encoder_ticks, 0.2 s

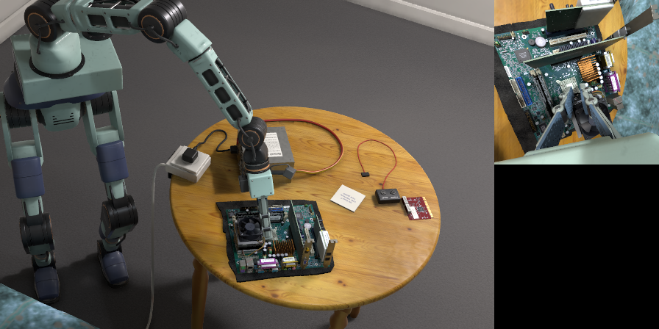R joints -41 65 -1 72 -23 26 -16, 591 422 44, 37 8 -93, 91 -24 34, 17. Torso joints 374. Camera 1751 -197 1548, -65 30 -70, 35 93 8
1577,2783,2042,2862,1782,2344,1862,17,374

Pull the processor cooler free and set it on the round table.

1577,2790,2041,2857,1782,2343,1863,17,373
